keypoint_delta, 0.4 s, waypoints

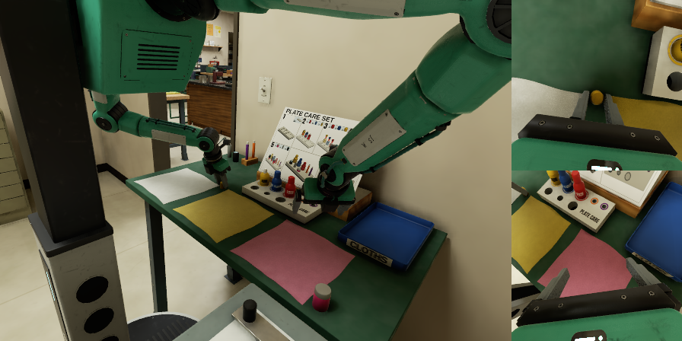R 185 362 638, 0 83 55, 100 -1 2, 110. L -109 484 1032, 23 94 25, 72 0 -69, 30. Base. Camera 507, 2 38 93, 100 -6 0

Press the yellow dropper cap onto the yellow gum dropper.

R500500500 L500500500479501520522501479 B500500500
